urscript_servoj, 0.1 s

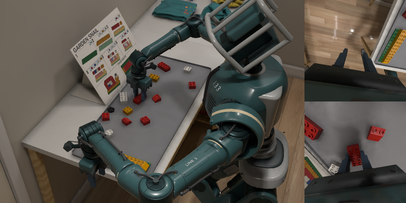R joints 81 49 -99 94 -97 75 -22, 477 -253 23, -1 -1 -100, -93 37 1, 30. L joints 95 61 -97 101 92 -88 29, 461 316 141, 0 1 -100, -19 -98 -1, 46. Torso joints 356. Base. Camera 73 1073 1188, 19 -73 -65, -97 -25 -1
servoj([1.4108, 0.8469, -1.7250, 1.6362, -1.6959, 1.3173, -0.3787]) # right
rq_move(185) # right
servoj([1.6579, 1.0638, -1.6892, 1.7600, 1.5971, -1.5281, 0.5043]) # left
rq_move(149) # left
set_torso([0.356])
set_base([0.000, 0.000, 0.0000])

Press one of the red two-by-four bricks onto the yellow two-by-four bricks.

servoj([1.4561, 0.8312, -1.7032, 1.6844, -1.6746, 1.3719, -0.4138]) # right
rq_move(212) # right
servoj([1.6519, 1.0641, -1.6782, 1.7586, 1.5943, -1.5329, 0.3259]) # left
set_base([0.000, 0.000, -0.0001])
